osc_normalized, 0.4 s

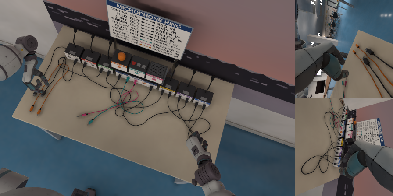R 561 -441 215, 62 -35 -70, 49 87 0, 11, tips 21 35 153, 23 80 155, 9 54 92. L 557 462 114, -14 -63 -76, 99 -11 -9, 16, tips 22 -32 153, 23 -83 154, 8 -54 93. Base. Camera 218 -181 1477, 34 5 -94, 34 -94 7

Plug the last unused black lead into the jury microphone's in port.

[0.000, 0.000, 0.000, 0.000, 0.000, 0.000, 0.82, 0.000, 0.000, 0.000, 0.000, 0.000, 0.000, 0.000, 0.000, 0.000, 0.002, 0.024, -0.033, 0.037, 0.010, -0.460, 0.73, 0.000, 0.000, 0.000, 0.000, 0.000, 0.000, 0.000, 0.000, 0.000, 0.000, 0.000, 0.000]
